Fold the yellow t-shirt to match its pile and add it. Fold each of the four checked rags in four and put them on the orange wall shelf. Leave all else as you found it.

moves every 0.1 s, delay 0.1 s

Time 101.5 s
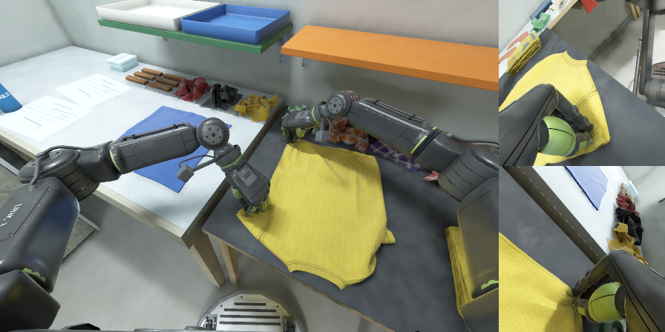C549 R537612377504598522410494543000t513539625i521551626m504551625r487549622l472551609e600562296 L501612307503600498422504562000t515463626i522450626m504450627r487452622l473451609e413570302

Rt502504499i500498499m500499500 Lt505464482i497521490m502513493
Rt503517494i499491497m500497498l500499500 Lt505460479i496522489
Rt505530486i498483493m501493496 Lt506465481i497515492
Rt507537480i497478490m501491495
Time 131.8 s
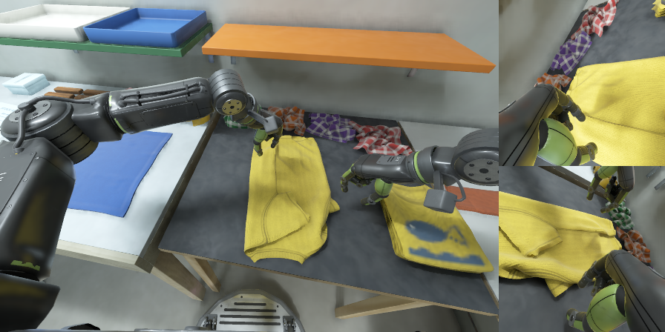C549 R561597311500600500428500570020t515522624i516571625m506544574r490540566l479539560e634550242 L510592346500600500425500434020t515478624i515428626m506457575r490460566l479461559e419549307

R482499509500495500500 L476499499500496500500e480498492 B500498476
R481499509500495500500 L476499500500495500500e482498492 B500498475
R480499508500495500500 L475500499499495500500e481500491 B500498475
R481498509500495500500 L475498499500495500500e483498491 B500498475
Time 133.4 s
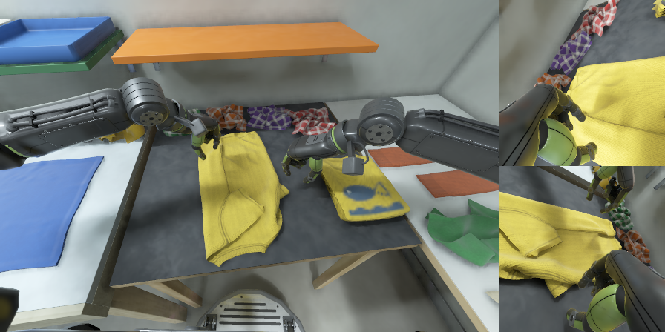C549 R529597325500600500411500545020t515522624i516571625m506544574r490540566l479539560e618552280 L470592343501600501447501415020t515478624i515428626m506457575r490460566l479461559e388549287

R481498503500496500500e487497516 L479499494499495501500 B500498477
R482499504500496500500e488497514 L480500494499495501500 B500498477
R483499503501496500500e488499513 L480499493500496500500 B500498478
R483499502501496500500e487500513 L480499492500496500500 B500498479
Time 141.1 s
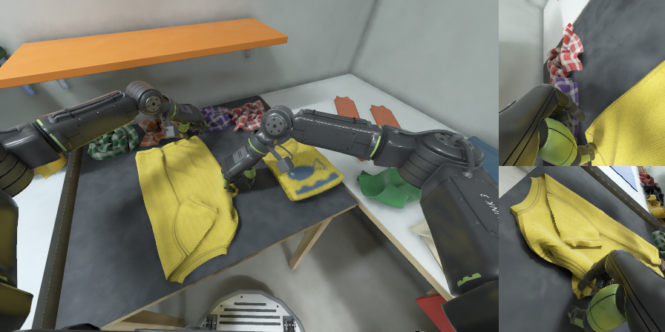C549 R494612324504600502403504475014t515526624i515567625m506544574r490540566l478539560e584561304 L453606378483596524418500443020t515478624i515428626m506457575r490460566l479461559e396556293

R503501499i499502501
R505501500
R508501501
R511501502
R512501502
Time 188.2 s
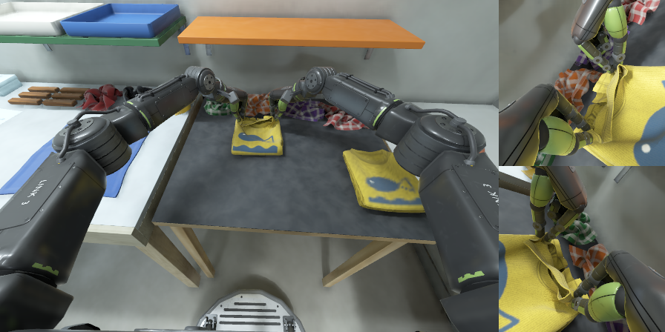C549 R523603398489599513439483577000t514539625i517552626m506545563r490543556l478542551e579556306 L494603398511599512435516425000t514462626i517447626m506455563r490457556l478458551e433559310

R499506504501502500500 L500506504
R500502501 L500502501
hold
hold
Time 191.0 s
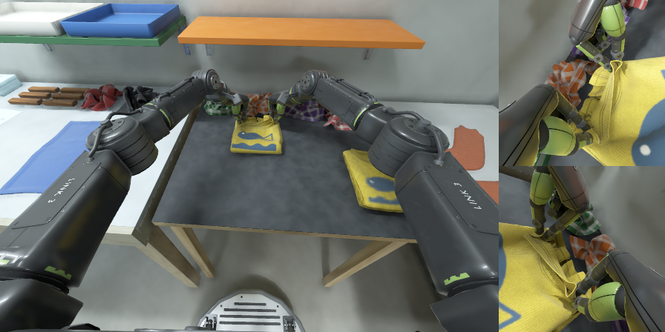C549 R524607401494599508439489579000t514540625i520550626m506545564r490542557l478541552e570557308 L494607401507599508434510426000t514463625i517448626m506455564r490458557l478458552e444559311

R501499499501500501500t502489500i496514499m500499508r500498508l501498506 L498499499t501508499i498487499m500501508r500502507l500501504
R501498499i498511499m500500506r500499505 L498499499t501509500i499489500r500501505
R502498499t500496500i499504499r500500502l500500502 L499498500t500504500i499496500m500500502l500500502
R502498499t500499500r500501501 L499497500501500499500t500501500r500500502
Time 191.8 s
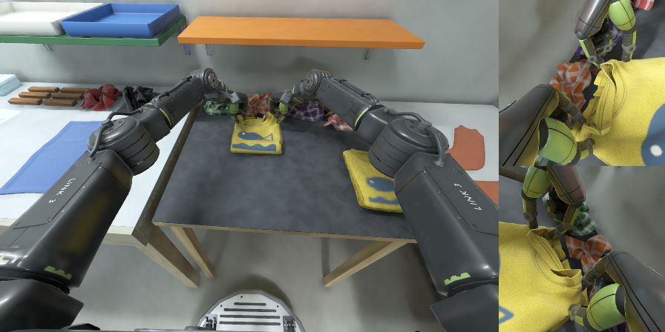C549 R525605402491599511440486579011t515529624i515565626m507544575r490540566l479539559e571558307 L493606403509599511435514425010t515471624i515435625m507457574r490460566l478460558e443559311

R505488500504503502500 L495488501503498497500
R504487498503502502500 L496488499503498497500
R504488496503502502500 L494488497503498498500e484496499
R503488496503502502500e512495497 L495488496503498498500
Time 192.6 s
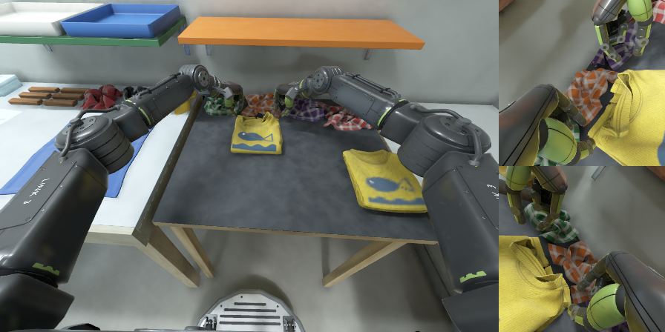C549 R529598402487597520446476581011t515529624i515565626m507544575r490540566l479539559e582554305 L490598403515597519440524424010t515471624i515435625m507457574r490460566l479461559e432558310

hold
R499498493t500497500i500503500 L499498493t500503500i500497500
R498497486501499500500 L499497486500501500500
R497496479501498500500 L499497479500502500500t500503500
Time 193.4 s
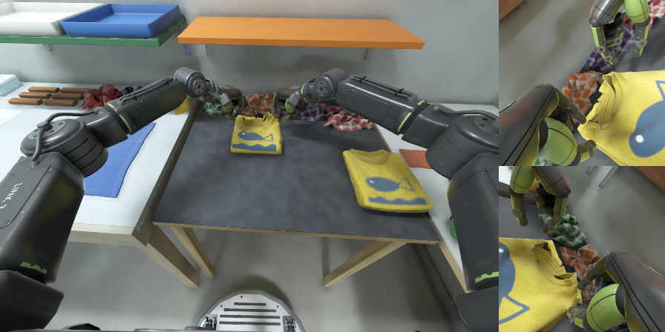C549 R526597388486597520443475578015t515526624i515568626m507544575r490540566l479539559e594551299 L490597390516597519437525427014t515474624i515433625m507457574r490460566l479461559e417557306

R495499472499497500500 L500499472499503500500
R494499473499498501500 L500499472500503500500
R494501473500498501500 L500502472
R495503473501498500500 L500504472500502499500
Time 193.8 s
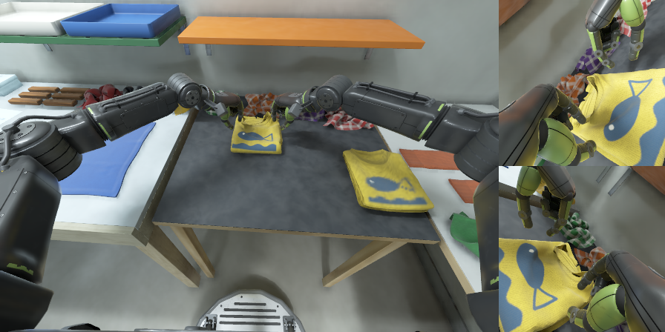C549 R524597378485597520441475577015t515526624i515568626m507544575r490540566l479539559e601549295 L490597379516597519434525429014t515474624i515433625m507457574r490460566l479461559e409556302

R495505473 L501505472
R494507473500499500500 L501506473
R494507474500498501500 L501507474500501500500
R495506479 L501507478500502500500
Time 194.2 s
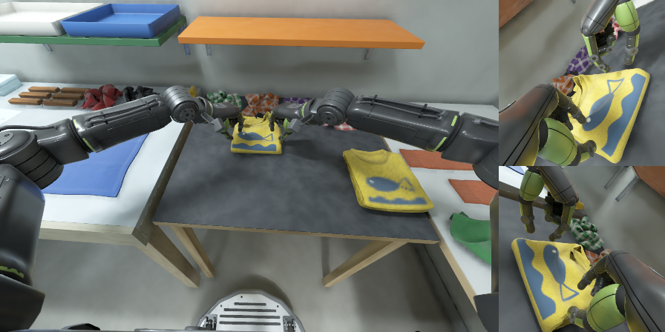C549 R522600367484597520439474575015t515526624i515568626m507544575r490540566l479539559e606551292 L490600368517597519433525430014t515474624i515433625m507457574r490460566l479461559e403558298

R497505485 L500505484
R498502492 L500502491
R499500497
hold
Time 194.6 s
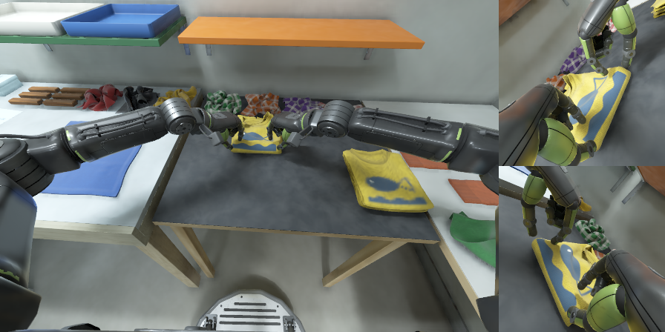C549 R521602362483597520439474575015t515526624i515568626m507544575r490540566l479539559e607552291 L490602363518597518432525431014t515474624i515433625m507457574r490460566l479461559e401560297

hold
hold
L500499499
R500499499
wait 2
R501502499t500499500i500501500 L500501500t500501500i500499500
R501505498500501499500e499498501 L500504501500499500500
R500508498499501499500e498500502 L501507501499498501500e503500502
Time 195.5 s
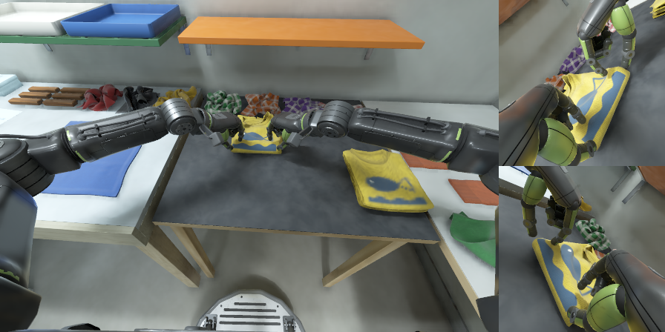C549 R521603362483597520439474575015t515525624i515568626m507544575r490540566l479539559e607552291 L490603363518597518432525431015t515475624i515432625m507457574r490460566l479461559e401560297

R499508498499502499500 L501508501499498501500i500499500
R500509498499502499500 L501506501499498501500
R500508498499501499500 L500507500
R500507499499501499500 L500506500
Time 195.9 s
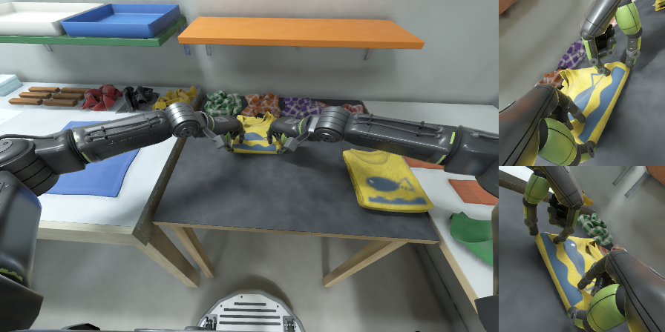C549 R521607361485597519440476577016t515525624i515568626m507544575r490540566l479539559e606554291 L491606364516597517434523428016t515475624i515431625m507457574r490460566l479461559e403561298

R500506499 L500506499
R500506499 L500505499
R500505499 L500505499
R500504499 L500504499
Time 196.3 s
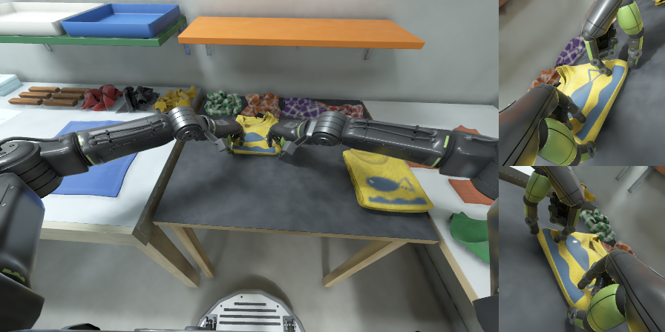C549 R521610361486597518441477577016t515525624i515568626m507544575r490540566l479539559e606555292 L491609364516597517434523428016t515475624i515431625m507457574r490460566l479461559e403562298

R500503499 L500504499
R500502499i499500500
R500502499 L500502499
L500502499
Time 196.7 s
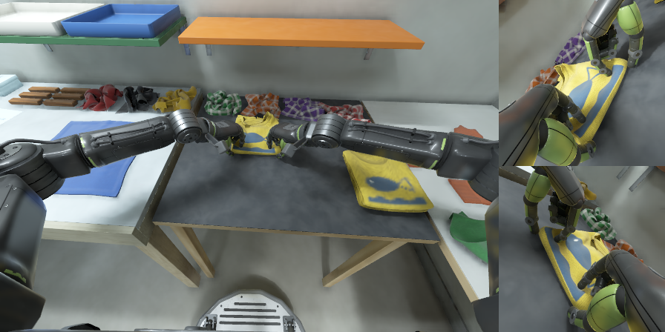C549 R521611362486597518441477577016t515525624i515569626m507544575r490540566l479539559e606556292 L491610364516597517434523428016t515475624i515431625m507457574r490460566l479461559e403563298

Li499500500
Ri500500499
hold
Rt500504500i500495500 Lt501497501i500505500
R499502500i500496500 L500502500t501496500
R498502501t500504500i500496500 L501502501i501506500
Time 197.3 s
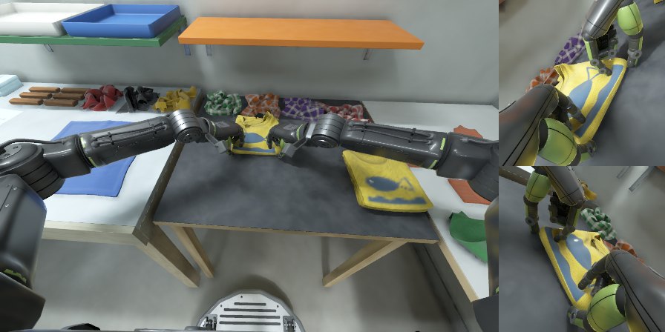C549 R521611362486597518441477577011t515529624i515566625m507544575r490540566l479539559e605556292 L491610364516597517434523428011t515472624i515434626m507457574r490460566l479461559e403563298

R498501502t500504500i500494500 L502502502t500495500i501506500
R498501502 L502502502i501506500
R498501502t500503500i500495500 L501501501t500497500i501507499
R498500502t500504500i501494500 L501501501t500496500i501507500
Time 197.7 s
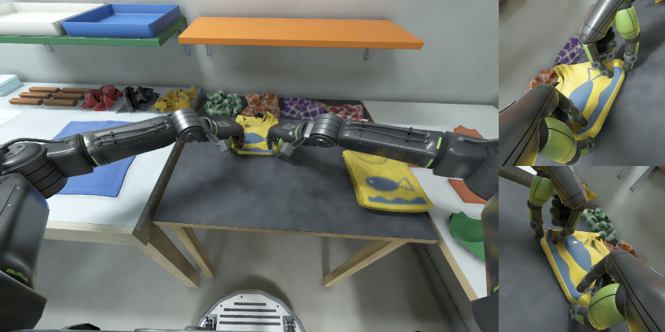C549 R520611363486597518441477577005t515532624i515561626m507544575r490540566l479539559e604556293 L492610365516597517434523428005t515468624i516440626m507457574r490460566l479461559e404563298

R498500502i501494500 L501501501t500495500i501507500
R498500501t500504500i501494500 L502501501i501507500
R498501501t500505500i501493500 L502502501t500494500i501508499
R498501502t500506500i501493499 L502502501t499493499i501509498
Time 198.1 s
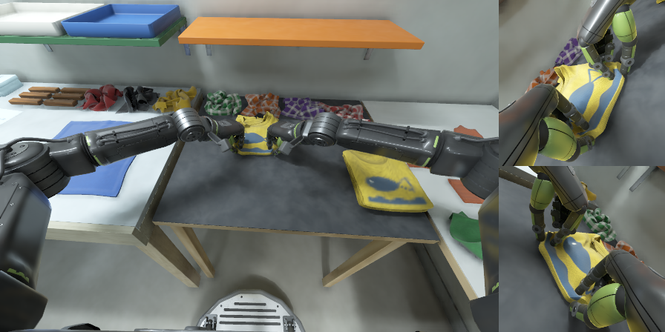C549 R520611364486597518441477577001t515534625i516556626m507544575r490540566l479539559e604556294 L492610366516597517434524428001t516467625i516445627m507457574r490460566l479461559e405563299

Rt500506499i501492498 L501502501t499495499i500505499
Rt500504499i500496499 L501502502t500489497i502511497m500500499r500500499
Rt501510497i502490497m500500499r500500499 Lt501482494i503517494m500500497r500500497l500500498
Rt502516495i503484494m500500497r500500497l500500497 Lt502478492i504521491l501500497
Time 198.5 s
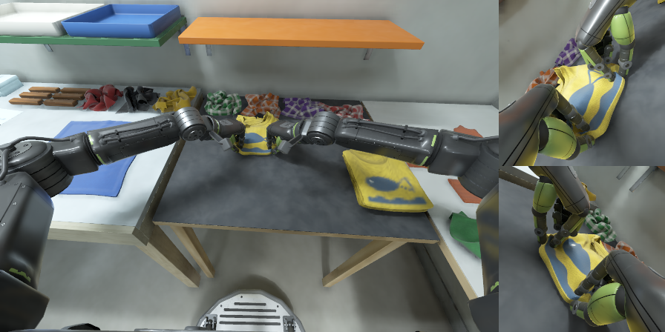C549 R519611364486597518441477577000t515535625i516554626m507544574r490540566l479539559e603556294 L493610367516597517434523428000t516466626i517448626m507457573r490460565l479461559e406563300

Rt502521493i504479492l501500497 Lm500500497r500500497
Rm500500497r500500497 Lt501478492m500500497r500500497l501499497
Rm500500497r500500497l501501498 Lm500500497r500500497
Rm500500497l501501498 Lm500500497r500500497l500500498
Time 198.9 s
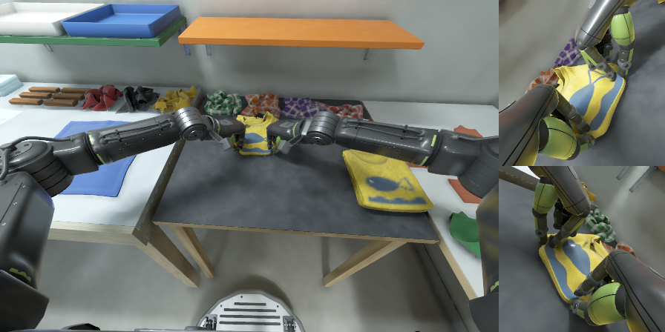C549 R519611364486597518441477577000t515535625i516552626m507544569r490540561l479540555e603556294 L493610367516597517434524428000t516466625i517448626m507456568r490460560l479460554e406563300

Rt502521492i504480492m500500497r500500497l500500498 Lm500500497r500500497l500500498
Rm500500497r500500497l500500498 Lm500500497l500500498
Rm500500497l500500498 Lm500500497r500499497l500499498
Rm500500497r500501497l500501498 Lm500500497l500499498
Rm500500497l500501498 Lm500499498
R501501499 L499501499499500501500r500499499l500499499
R500499499m500501498r499501499l500501499 L499499499m500499499
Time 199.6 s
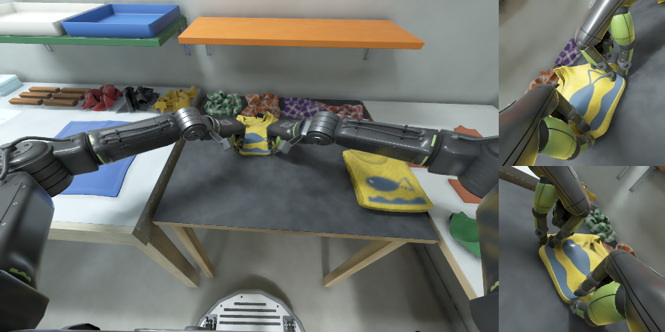C549 R519611364486597518441477577000t515535625i516552626m507544564r490541557l478541552e603556294 L493610367516597517434523428000t516466625i517448626m507456563r490459557l478459551e406563300

R500496499499500499500 L499496499r499498499
R500493499r500502499 L499493499499501501500
R500490499499500499500 L499490500
R500488499 L499488500499501501500
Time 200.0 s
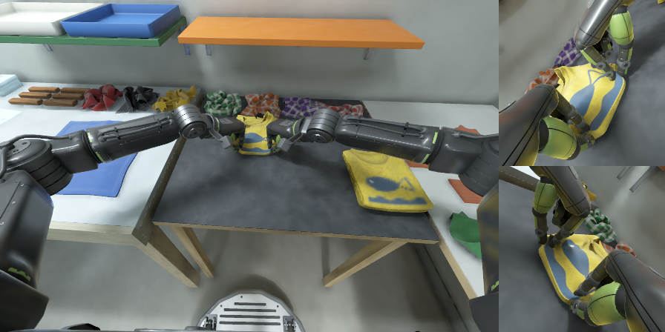C549 R519609364487598517441479578000t515535625i517552626m507545563r490542556l478542551e603554294 L493608366515598515433521429000t516466625i517448626m507455563r490458556l478458551e406561300

R500486500499499500500 L499486500
R500485501e499487502 L500485500500502501500
R500483502499499499500e498487502 L500484500
R500481502e497489502 L500482501499501501500e501493501
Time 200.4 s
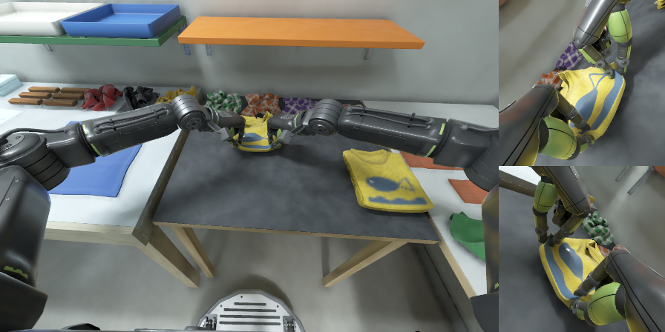C549 R519603365488598516439480577000t515535625i517552626m507545563r490543556l478542551e602550294 L493603367514598515431520430000t516466625i517448626m507455563r490458556l478458551e406558300

R500480502499499499500 L499480502499501501500e503488503
R500479502499499499500 L500480502499502501500e502487502
R500475502500498500500 L500476503499502500500
R500476502 L500477503499502500500
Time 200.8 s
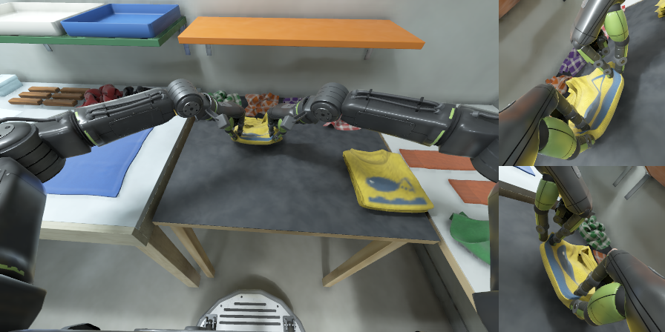C549 R519595366488598514438481577000t515535625i517552626m507545563r490543556l478542551e602545295 L492595368513598513430518431000t516466625i517448626m507455563r490458556l478458551e407553301

R501480502499499499500 L500480502
R500484501 L500484501500501501500
R500491500 L500491500
hold
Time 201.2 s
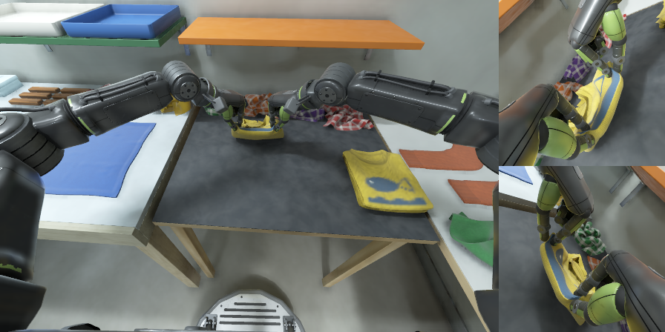C549 R520588367489599513437483576000t515535625i517552626m507545563r490543556l478542551e601543295 L492588369512599512429517432000t516466625i517448626m507455563r490458556l478458551e408550302

L500499499
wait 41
R500498499 L500498499
R500493501 L500493501
R500487502 L500488502500501500500
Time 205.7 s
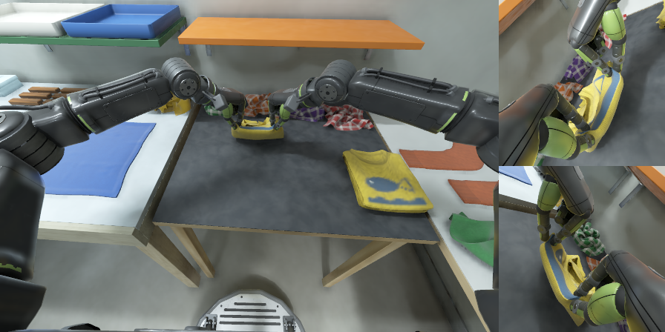C549 R520587367489599513437483576000t515535625i517552626m507545563r490543556l478542551e601542295 L492587370512598512429517432000t516466625i517448626m507455563r490458556l478458551e409550302

R500481503 L501481503
R500477504499499499500 L501477504499501501500
R500474504 L501474504499502501500
R500474503 L500474503499502501500
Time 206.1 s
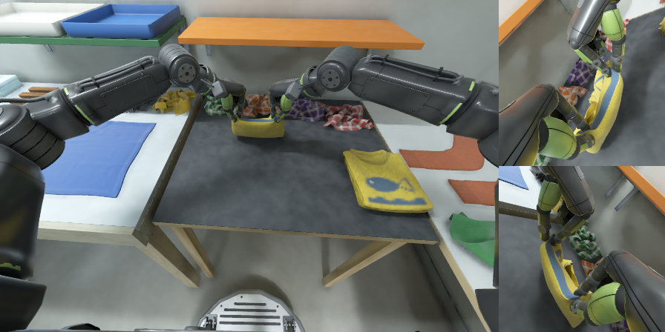C549 R520580369490599512436484575000t515535625i517551626m507545563r490543556l478542551e599539296 L493580371512599511427516433000t516466625i517448626m507455563r490458556l478458551e411546303

R501474502499499499500e494487501 L500474502499502501500e508486502
R500474501 L501474501e508485502
R500474500 L500474500500501501500
R501475499 L501474499500502501500
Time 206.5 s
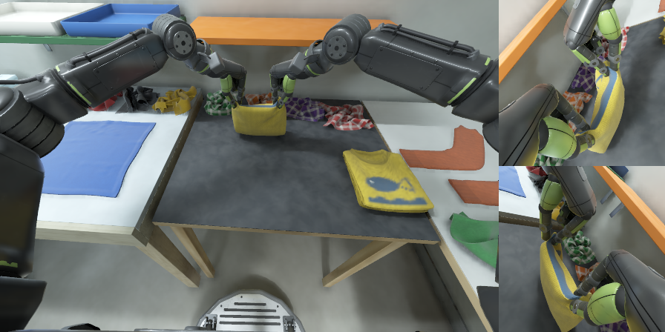C549 R520568370490599511436485575000t515535625i517551626m507545563r490543556l478542551e597533296 L493569372511599509426514435000t516466625i517448626m507455563r490458556l478458551e414540304

R502474499500499500500 L502474498
R503475498 L503475497500501500500
R503475496 L503475496500501500500
R504475494 L504475495500502500500
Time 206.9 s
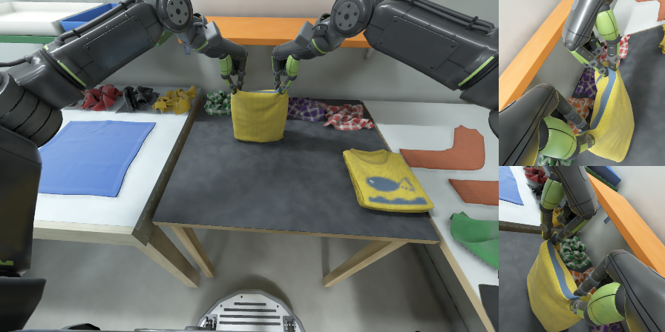C549 R521558370490599511435485575000t515535625i517551626m507545563r490543556l478542551e596530295 L494558372511599509424514436000t516466625i517448626m507455563r490458556l478458551e417535304

R506475493500499500500 L506474494
R507475493e500489497 L506476493500501500500
R506480494e500488496 L505480493
R503485495e499492498 L504486495500501500500
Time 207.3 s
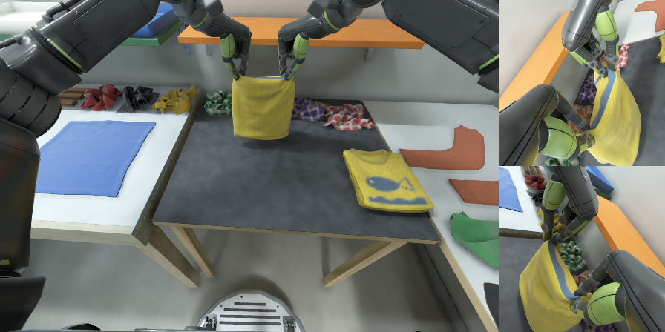C549 R524547368490599511435485574000t515535625i517551626m507545563r490543556l478542551e596525294 L496547369511599509423514438000t516466625i517448626m507455563r490458556l478458551e420531304

R501493496 L502492497
R500497498 L500497498
hold
hold
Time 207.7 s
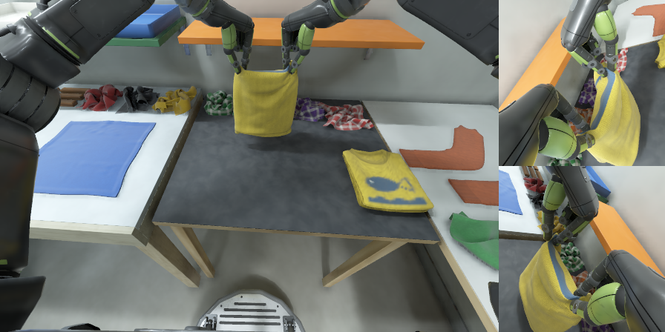C549 R524546367490599511435486574000t515535625i517551626m507545563r490543556l478542551e597525293 L497546369511599509423514438000t516466625i517448626m507455563r490458556l478458551e420530304

hold
hold
B500497498
B501488492
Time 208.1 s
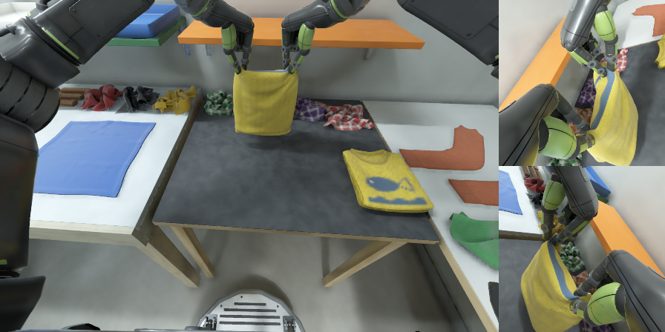C549 R524546367491599511435486574000t515535625i517551626m507545563r490543556l478542551e597525293 L497546369511599509423514438000t516466625i517448626m507455563r490458556l478458551e421530304

B501474482
B501461473
B501451466
B502446463
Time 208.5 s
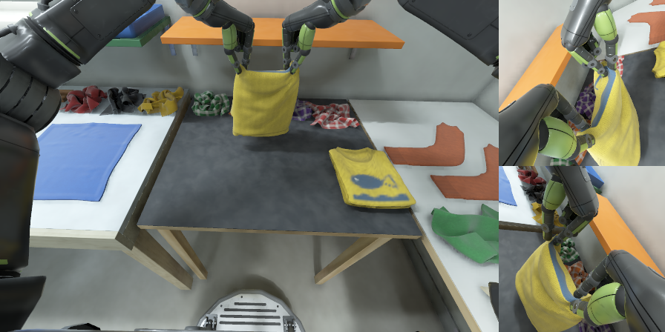C549 R525546367491599511435486574000t515535625i517551626m507545563r490543556l478542551e599525293 L498546369511599509423514438000t516466625i517448626m507455563r490458556l478458551e422530304

R500498498500499500500 B501446463
B501451466
B501460472
B501472480
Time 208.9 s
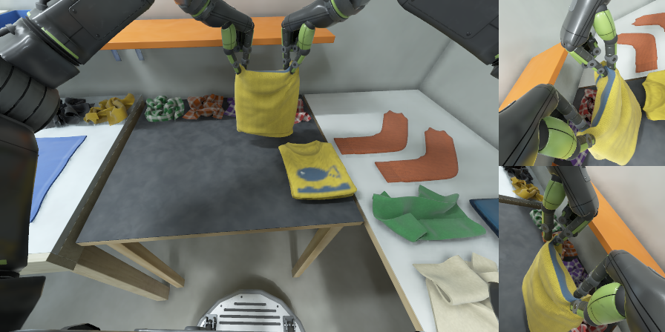C549 R524546367490599510434486574000t515535625i517551626m507545563r490543556l478542551e598525292 L497546369510599509422513438000t517466625i516448626m507455563r490458556l478458551e421530305

B501486490
hold
hold
hold
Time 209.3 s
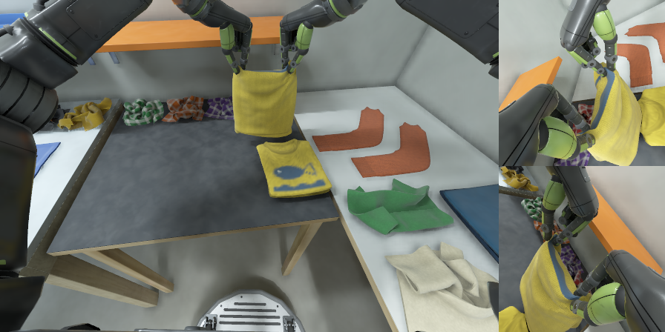C549 R523546367491599511434486574000t515535625i517551626m507545563r490543556l478542551e595525294 L496546369511599509423514438000t517466625i516448626m507455563r490458556l478458551e419530304

hold
hold
hold
hold
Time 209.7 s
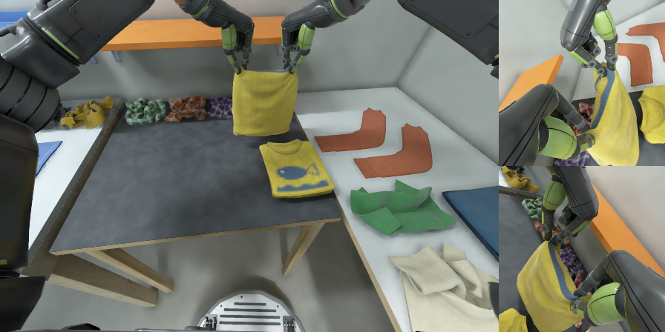C549 R524546367491599511434486574000t515535625i517551626m507545563r490543556l478542551e596525293 L497546369511599509423514438000t517466625i516448626m507455563r490458556l478458551e420530304

hold
hold
hold
hold
